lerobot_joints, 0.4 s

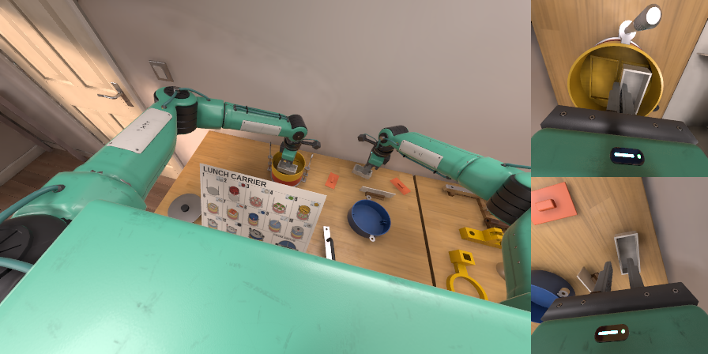R joints 73 35 -99 61 -94 67 135, 705 -322 60, -1 0 -100, 96 -29 -1, 26. L joints 79 16 -105 79 82 -70 -32, 615 33 100, 0 0 -100, -99 13 0, 2. Torso joints 841. Base. Camera 125 16 738, 52 13 -84, 25 -97 0
{"right_j1.pos": 72.6, "right_j2.pos": 35.1, "right_j3.pos": -98.6, "right_j4.pos": 61.3, "right_j5.pos": -93.7, "right_j6.pos": 67.1, "right_j7.pos": 134.8, "right_grip.pos": 24, "left_j1.pos": 78.7, "left_j2.pos": 16.1, "left_j3.pos": -105.3, "left_j4.pos": 79.3, "left_j5.pos": 82.2, "left_j6.pos": -70.2, "left_j7.pos": -31.6, "left_grip.pos": 2, "t1.pos": 841.2, "forward.pos": 0.0, "left.pos": 0.0, "turn_left.pos": 0.0}

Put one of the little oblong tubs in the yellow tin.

{"right_j1.pos": 72.7, "right_j2.pos": 35.0, "right_j3.pos": -98.6, "right_j4.pos": 61.4, "right_j5.pos": -93.8, "right_j6.pos": 67.1, "right_j7.pos": 135.0, "right_grip.pos": 24, "left_j1.pos": 78.7, "left_j2.pos": 16.4, "left_j3.pos": -105.3, "left_j4.pos": 79.3, "left_j5.pos": 82.1, "left_j6.pos": -70.2, "left_j7.pos": -31.7, "left_grip.pos": 0, "t1.pos": 841.2, "forward.pos": 0.0, "left.pos": 0.1, "turn_left.pos": 0.0}
